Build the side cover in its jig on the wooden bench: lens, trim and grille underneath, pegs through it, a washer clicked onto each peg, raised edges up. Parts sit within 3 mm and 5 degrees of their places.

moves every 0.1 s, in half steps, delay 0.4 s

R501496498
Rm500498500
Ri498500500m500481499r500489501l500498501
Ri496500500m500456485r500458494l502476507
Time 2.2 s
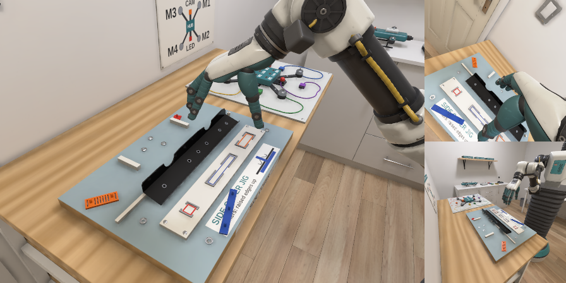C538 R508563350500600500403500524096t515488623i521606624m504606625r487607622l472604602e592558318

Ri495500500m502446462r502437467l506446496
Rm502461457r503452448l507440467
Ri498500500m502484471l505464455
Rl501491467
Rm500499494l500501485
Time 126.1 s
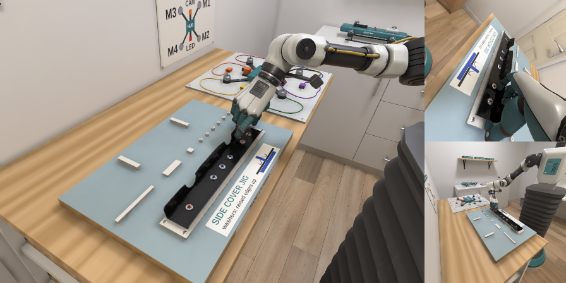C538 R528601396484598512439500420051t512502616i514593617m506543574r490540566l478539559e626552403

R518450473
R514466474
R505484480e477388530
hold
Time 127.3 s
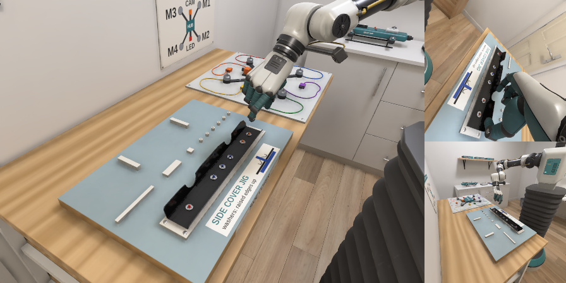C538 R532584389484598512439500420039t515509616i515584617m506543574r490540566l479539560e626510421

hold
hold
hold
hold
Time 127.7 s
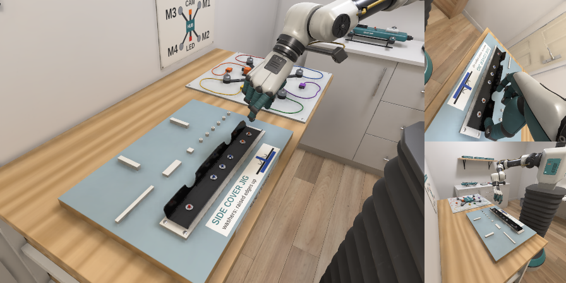C538 R532584389484598512439500420039t515509616i515584617m506543574r490540566l479539560e626510421

hold
hold
hold
hold
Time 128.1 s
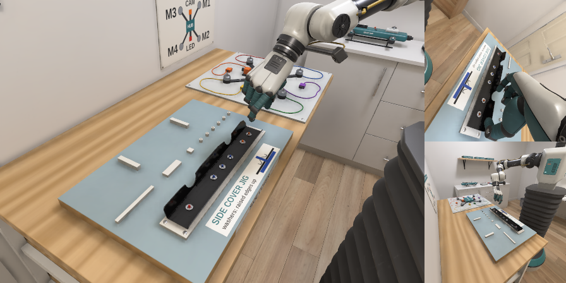C538 R532584389484598512439500420039t515509616i515584617m506543574r490540566l479539560e626510421

done
